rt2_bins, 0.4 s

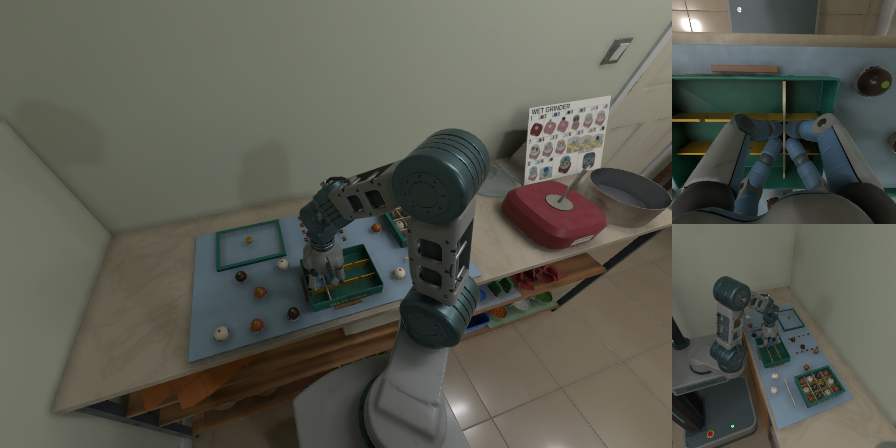R 421 55 41, 0 1 -100, 69 72 1, 14, tips 0 -16 157, 16 0 156, 0 17 157, -16 0 157. Base. Camera 17 140 705, 66 -20 -73, -29 -96 0

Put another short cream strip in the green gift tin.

0 128 115 153 128 128 118 230 128 127 128 129 128 128 128 128 128 127 128 128 128 128 128
